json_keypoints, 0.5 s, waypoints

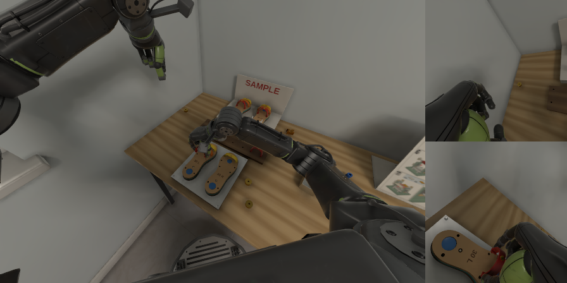R 450 -37 77, 0 -1 -100, 70 71 -1, 30, tips 16 16 124, 16 76 125, 6 45 62, -10 43 56, -22 42 51. L 571 47 331, 0 0 -100, -100 0 0, 16, tips 17 -25 106, 17 -69 107, 6 -44 74, -10 -40 66, -21 -39 59. Base. Head -11 49. Camera 100 -16 534, 64 -13 -75, -20 -98 0
{"right": {"points": [450.4, -35.7, 197.0, 432.9, -54.2, 77.2, 467.7, -18.9, 76.9], "thumb": [16.4, 15.9, 124.4], "index": [15.9, 76.0, 125.4], "middle": [6.1, 44.8, 62.4], "ring": [-9.8, 42.9, 56.1], "little": [-21.6, 42.2, 50.9]}, "left": {"points": [571.2, 46.2, 451.4, 553.1, 46.8, 331.4, 588.9, 46.7, 331.4], "thumb": [17.2, -25.4, 106.0], "index": [17.0, -69.0, 107.2], "middle": [6.2, -43.5, 74.4], "ring": [-9.8, -40.4, 66.1], "little": [-21.4, -38.8, 59.5]}, "base": [0.0, 0.0, 0.000], "head": [-0.198, 0.851]}

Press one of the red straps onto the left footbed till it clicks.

{"right": {"points": [450.2, -34.8, 182.6, 438.4, -49.0, 62.8, 463.2, -24.6, 62.5], "thumb": [19.1, 46.6, 116.5], "index": [18.8, 47.2, 117.3], "middle": [6.1, 44.8, 62.3], "ring": [-9.9, 43.2, 56.1], "little": [-21.3, 42.2, 50.8]}, "left": {"points": [571.3, 46.1, 451.3, 553.1, 46.8, 331.4, 589.1, 46.6, 331.3], "thumb": [16.5, -25.1, 106.0], "index": [16.6, -68.9, 107.1], "middle": [6.5, -43.5, 74.8], "ring": [-9.8, -40.4, 66.2], "little": [-21.2, -38.8, 59.5]}, "base": [0.0, 0.1, 0.000]}
